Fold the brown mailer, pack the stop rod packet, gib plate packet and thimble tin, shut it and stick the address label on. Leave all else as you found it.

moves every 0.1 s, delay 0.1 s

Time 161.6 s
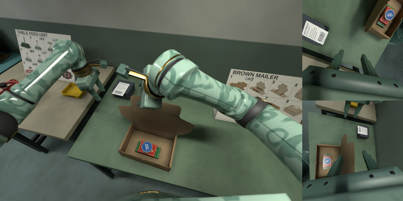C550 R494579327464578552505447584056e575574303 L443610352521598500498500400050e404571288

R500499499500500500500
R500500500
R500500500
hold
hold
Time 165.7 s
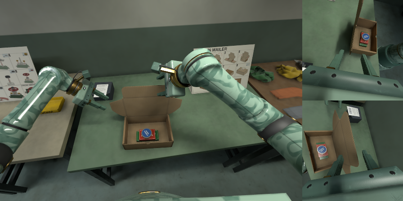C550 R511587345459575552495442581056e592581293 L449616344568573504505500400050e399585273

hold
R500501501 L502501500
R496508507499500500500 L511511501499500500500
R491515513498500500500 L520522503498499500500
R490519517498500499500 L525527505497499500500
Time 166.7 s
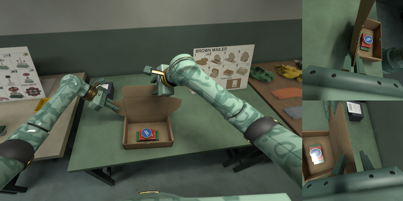C550 R505600355459577550494443582030e584586292 L460628347569573501507495400002e408589276

R502509484518500501500 L501499497503500501500
R502512483524501502490 L501499496505500501500
R502514482527501502490
R502512485528501502491
R501509489528500502497
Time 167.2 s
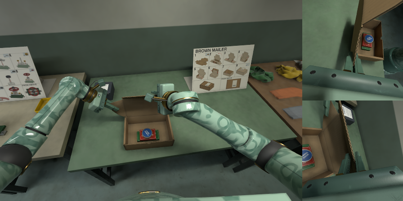C550 R505604346458549577496415552010e591598275 L460628346568573505507500400003e407591273

R500505493529500503500 L500499500500500500500
R500505495529500503500
R501505496528500502500
R501505497524500501500e495512474
R501503498514500501500e497506487
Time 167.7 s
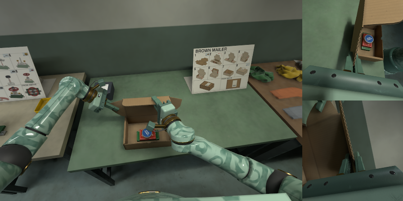C550 R505606344457505590499400505014e592606259 L461628346568573505507500400002e407591273

hold
hold
R500501500500500500497
R500501500500500500496
R500500500500500500509
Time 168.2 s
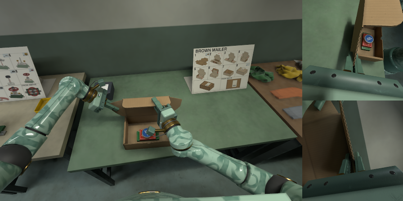C550 R505607343457502590499400501011e592606258 L460628346568573505507500400002e407591273

hold
hold
hold
R501502500511501501500e498501499
R501504499522501501500e496501503
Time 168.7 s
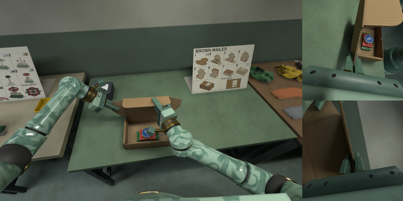C550 R505607344457496590500400496013e591606258 L460628346568573505507500400002e407591273

R500505498526500501500e495498512
R499505498527499502500e490497518
R499505498528499502500e482499517
R499503497523499502500
R499501498511499501500
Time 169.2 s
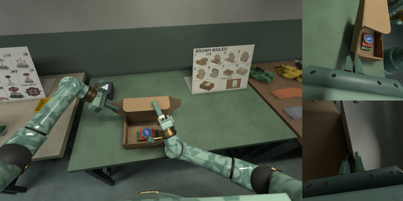C550 R505610342458455578503413451014e585606265 L460628346568573505507500400002e407591273

R504498488500500500519
R514495470491500499500
R526495459484500499521
R533497460480500499500
R540501472477500498483
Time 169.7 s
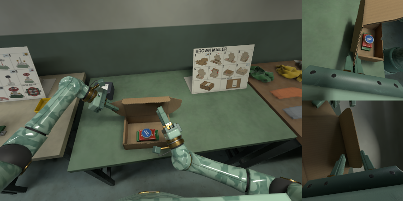C550 R514608329457470585502405468044e600604252 L460628346568573505507500400002e407591273

R548507487473500498500e553469478
R553511497471499498475e553459489
R554512500470499498500e550451496
R549513505471500498489e541450505
R542517516471501498500
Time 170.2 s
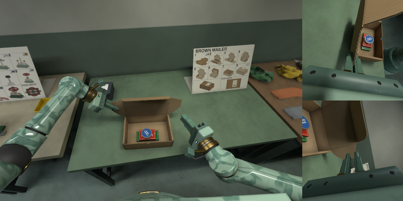C550 R541614326456519588497402520000e626581247 L460628346568573505507500400002e407591273

R528519529474502498500
R512519540479503498500
R500517545486502498500
R493512545492501499500
R490507543496501499500 L500499499
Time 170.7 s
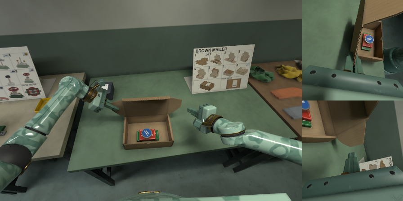C550 R547623347460548578496414550000e625576263 L460628346568573505507500400002e407591273

R488504541
R487503528499500500500 L500500498500496500500
R487501507 L500500496500489500500
R490500489 L501500493500479501500
R495499478 L502501490499470501500
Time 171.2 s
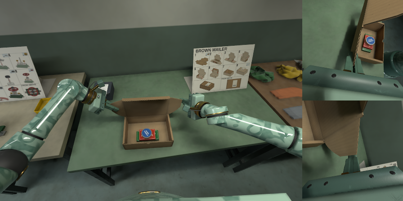C550 R541624357460549578495415552000e618579272 L461628344567573516523501403002e404593267

R497500475 L504502489499463501500e494518460
R496500476 L507502489499459501500e505522460
R492500478 L509503490498458501500e519525466
R487500480 L512503491498459500500e536528473
R481500482499498502500 L514503493498460500500e553529477
